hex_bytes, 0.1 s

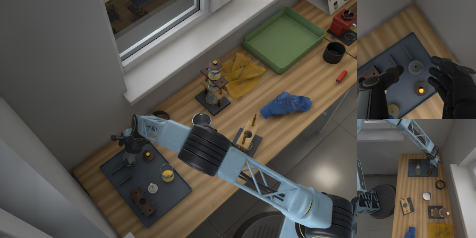R -298 1446 653, -39 92 -2, -4 0 100, 64, tips 0 -45 176, 30 43 178, 0 42 178, -30 43 178. Camera 1564, -4 87 49, 100 5 0

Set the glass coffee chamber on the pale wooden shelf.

7D67FA88280080080093F800800800800800800800800800800800800
